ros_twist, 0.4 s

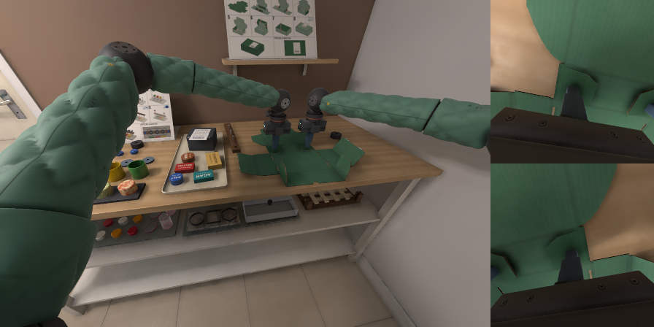R 904 -136 861, 0 0 -100, 33 -94 0, 0. L 850 18 860, 0 0 -100, 33 -94 0, 0. Base. Camera 151 17 1237, 81 17 -57, 20 -98 0

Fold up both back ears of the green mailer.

right_twist: {linear: {x: 0.012, y: -0.031, z: 0.110}, angular: {x: 0.00, y: 0.00, z: 0.00}}
right_gripper: {position: 0.000}
left_twist: {linear: {x: -0.010, y: 0.031, z: 0.111}, angular: {x: 0.00, y: 0.00, z: 0.00}}
left_gripper: {position: 0.000}
cmd_vel: {linear: {x: 0.000, y: 0.000}, angular: {z: 0.000}}
